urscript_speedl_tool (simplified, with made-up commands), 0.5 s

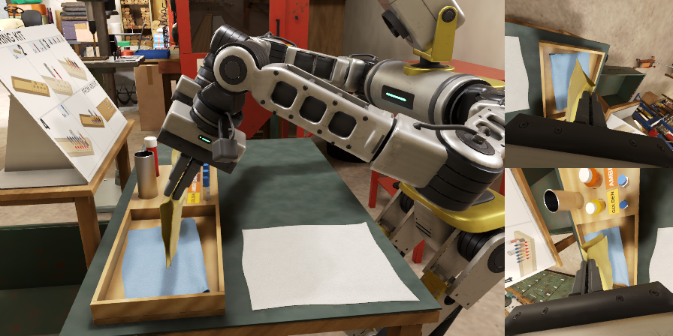R -140 254 752, -48 87 -14, 87 49 10, 2. L -117 254 549, -50 86 12, -87 -49 -9, 3. Base. Camera 453, 0 37 93, 100 1 0

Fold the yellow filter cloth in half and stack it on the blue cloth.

right: speedl(in_tool([0.005, -0.097, 0.071, 0.16, 0.00, -0.01]), a=5)
right: rq_move(255)
left: speedl(in_tool([0.012, 0.097, 0.070, -0.16, 0.00, 0.02]), a=5)
left: rq_move(244)
set_base([0.000, 0.000, 0.000])
